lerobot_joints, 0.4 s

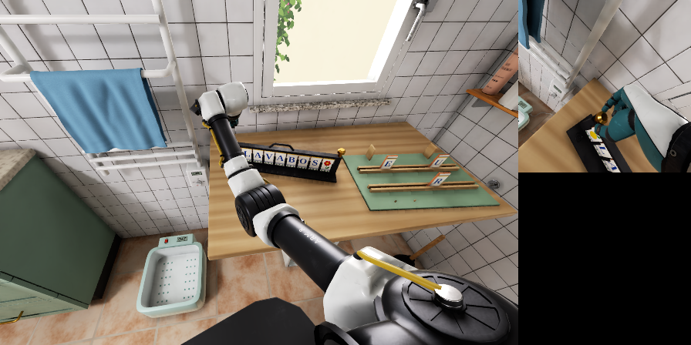R joints 58 -3 65 -8 -83 8, 694 -219 124, 0 0 -100, 99 -13 0, 16, tips 15 25 125, 15 68 125, 7 45 69, -10 42 61, -22 41 56. Torso joints 328. Base. Camera 90 -40 570, 62 -33 -72, -45 -89 2
{"j1.pos": 57.5, "j2.pos": -3.1, "j3.pos": 65.1, "j4.pos": -7.8, "j5.pos": -83.1, "j6.pos": 7.7, "grip.pos": 17, "thumb_x.pos": 15.1, "thumb_y.pos": 25.4, "thumb_z.pos": 124.9, "index_x.pos": 15.2, "index_y.pos": 67.8, "index_z.pos": 125.0, "middle_x.pos": 6.6, "middle_y.pos": 45.1, "middle_z.pos": 69.4, "ring_x.pos": -9.7, "ring_y.pos": 42.1, "ring_z.pos": 61.1, "little_x.pos": -21.6, "little_y.pos": 41.1, "little_z.pos": 55.6, "t1.pos": 328.1, "forward.pos": 0.0, "left.pos": 0.0, "turn_left.pos": 0.0}

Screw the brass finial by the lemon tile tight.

{"j1.pos": 57.6, "j2.pos": -3.1, "j3.pos": 65.0, "j4.pos": -7.8, "j5.pos": -83.1, "j6.pos": 7.8, "grip.pos": 7, "thumb_x.pos": -2.2, "thumb_y.pos": 32.0, "thumb_z.pos": 125.0, "index_x.pos": 31.8, "index_y.pos": 61.6, "index_z.pos": 125.1, "middle_x.pos": 6.6, "middle_y.pos": 45.0, "middle_z.pos": 68.6, "ring_x.pos": -9.7, "ring_y.pos": 42.1, "ring_z.pos": 61.1, "little_x.pos": -21.0, "little_y.pos": 41.2, "little_z.pos": 54.8, "t1.pos": 328.1, "forward.pos": 0.1, "left.pos": 0.1, "turn_left.pos": 0.0}
